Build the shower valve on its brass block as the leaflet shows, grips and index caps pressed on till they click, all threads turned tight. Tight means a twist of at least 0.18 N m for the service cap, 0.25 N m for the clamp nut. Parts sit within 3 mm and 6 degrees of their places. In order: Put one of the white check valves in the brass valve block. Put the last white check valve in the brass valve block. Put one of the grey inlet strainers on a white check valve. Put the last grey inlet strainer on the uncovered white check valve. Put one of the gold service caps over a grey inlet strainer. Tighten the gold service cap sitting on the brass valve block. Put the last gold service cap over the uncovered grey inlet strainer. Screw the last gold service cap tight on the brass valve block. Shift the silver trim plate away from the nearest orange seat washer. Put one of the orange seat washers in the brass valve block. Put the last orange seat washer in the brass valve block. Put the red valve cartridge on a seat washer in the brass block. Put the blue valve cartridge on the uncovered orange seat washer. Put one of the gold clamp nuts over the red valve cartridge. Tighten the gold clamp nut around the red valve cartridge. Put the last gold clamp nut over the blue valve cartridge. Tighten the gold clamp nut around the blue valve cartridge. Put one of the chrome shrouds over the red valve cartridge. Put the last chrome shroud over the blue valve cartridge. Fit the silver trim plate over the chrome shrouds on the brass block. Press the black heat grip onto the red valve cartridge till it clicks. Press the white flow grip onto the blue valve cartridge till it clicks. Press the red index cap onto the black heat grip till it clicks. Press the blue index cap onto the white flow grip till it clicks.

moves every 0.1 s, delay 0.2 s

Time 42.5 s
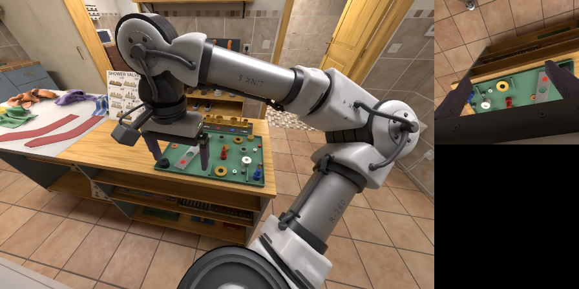C542 R478566309500600500403501525110e563537301

hold
B505502500
B516508500
B531515500
B541520500
B544521500
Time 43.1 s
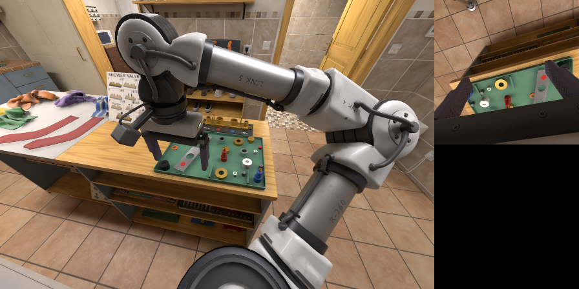C542 R478566310500600500403500525110e563537300

B538518500
B525512500
hold
hold
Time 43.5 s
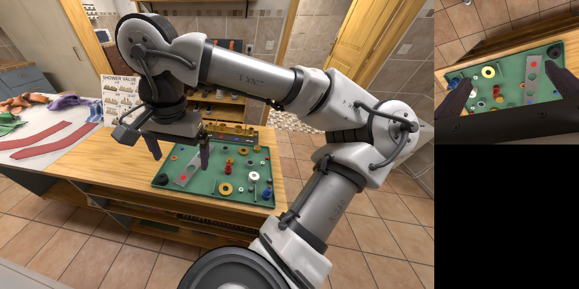C542 R478566309500600499403501525110e563536299

hold
hold
hold
hold
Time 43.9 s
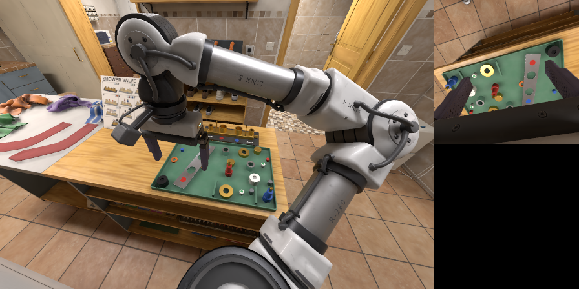C542 R478566309500600500403500525110e563537302

hold
hold
R507507502500505500460
R514515505500510500460
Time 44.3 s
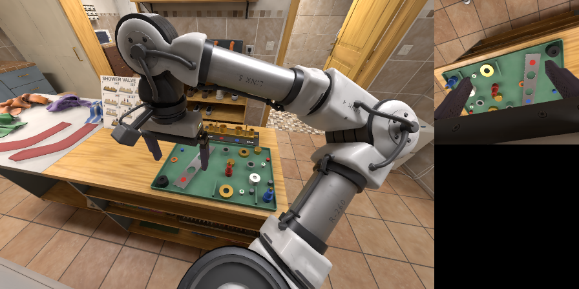C542 R478566309500600500403500525110e563537301

R522522507500515501460
R528528509500519500460
R534534511500524500460
R538538513501527500460
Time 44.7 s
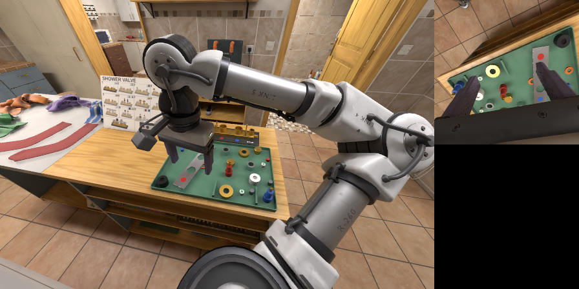C542 R485573312500600500409500541079e568540297

R540540513501527500500
R541541512500527500500e525520462
R540541512500527500500e520517463
R539541513500527499500
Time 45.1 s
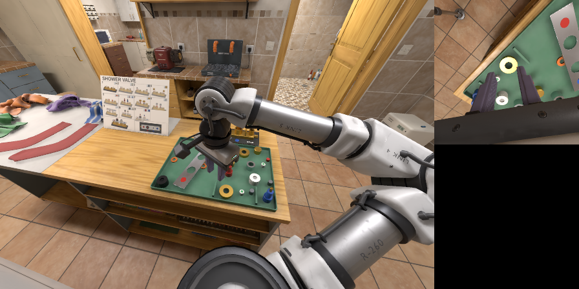C542 R501589317500600500431500572032e581549284

R536540512500527500500
R532538510501527500500
R526533508501524499500
R519528506500520499500
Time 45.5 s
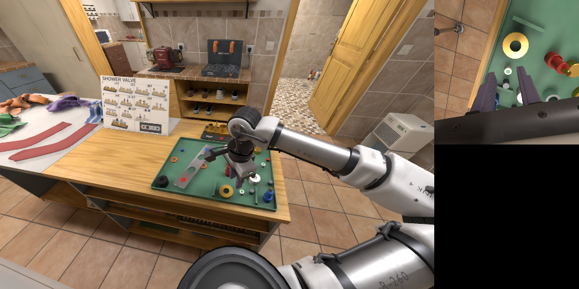C542 R517607322499600499465500594032e588557270

R511521504500515500500
R505514502501510500500
R501507500501505500500
hold
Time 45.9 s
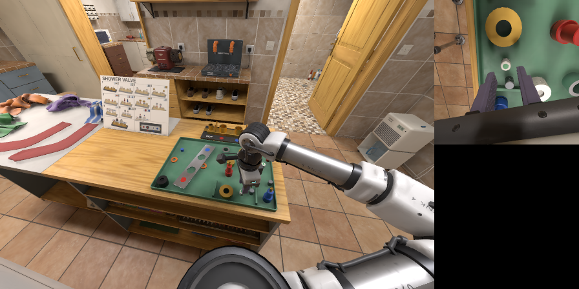C542 R523618324500600500491500600032e591561264

R500500500
hold
R500501500500501500500
R498509499500508500500
R497516499500514500500
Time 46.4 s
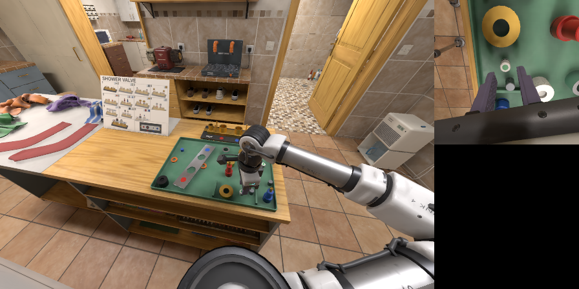C542 R524619324500600500494500600032e591561263

R498517500500510500500
R499513500
R500507499
hold
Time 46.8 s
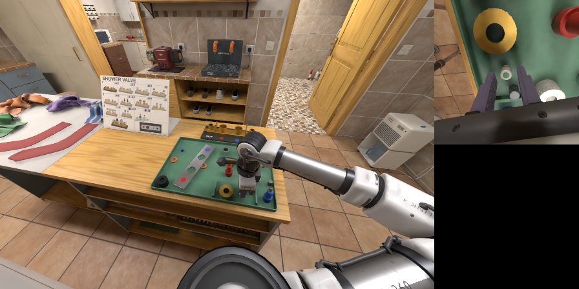C542 R523625324500600500508500600032e591562264

R500500500
hold
R500500501500501500469
hold
hold
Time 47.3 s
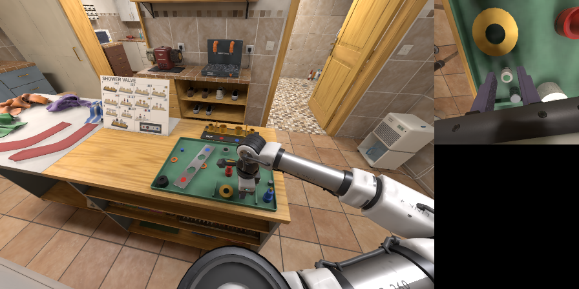C542 R523626323500600500508500600032e591563264

hold
hold
hold
hold
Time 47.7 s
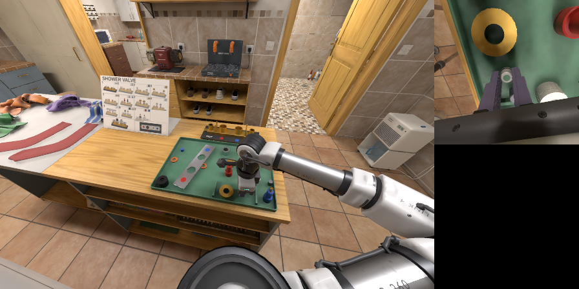C542 R523626324500600500508500600017e591563264

hold
R500498500
R500489500500504500500
R500478500500508500500
R499466502500512500500
R497459509500513500500
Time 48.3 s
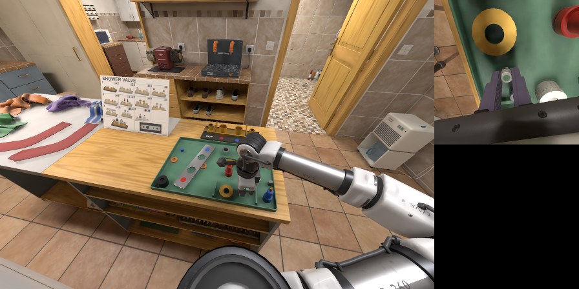C542 R523624324500600500510500599016e591562264

R491460526499514500500
R485466543499514500500
R481477555500514500500
R480488560501514500500
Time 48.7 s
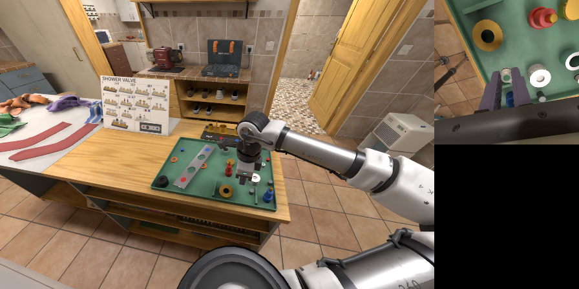C542 R521609329500600500529500596016e588553268

R479495562501515500500e473498553
R479499563501515500500e472511555
R479502563501514500500e469512552
R480503563501514500500e465507547
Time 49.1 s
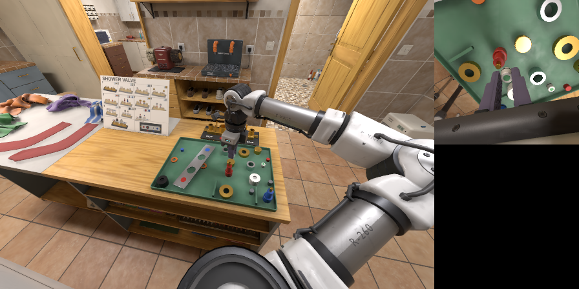C542 R513602353500600499548501588016e577547290

R479502563502514500500e461506544
R479503563502514500500e457507542
R480504563501514499500
R481504562501514499500
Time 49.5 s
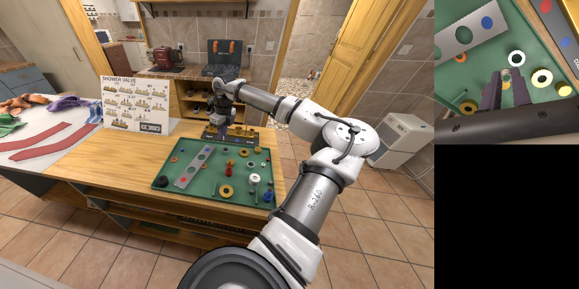C542 R504602379499600499565501576016e562551311

R481505558502515500500
R483508553502515500500
R487511543501514499500e447510521
R490512533501514499500
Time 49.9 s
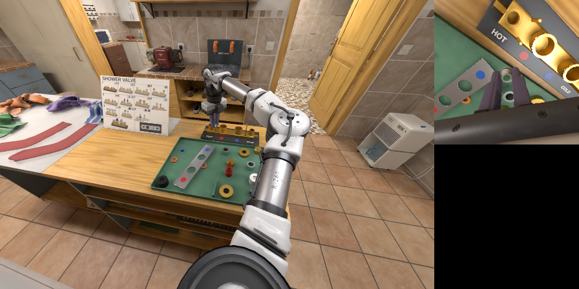C542 R496603405499600499580501560016e540554327

R495511521502513499500
R499512510501510500500
R501508504500506500500
hold
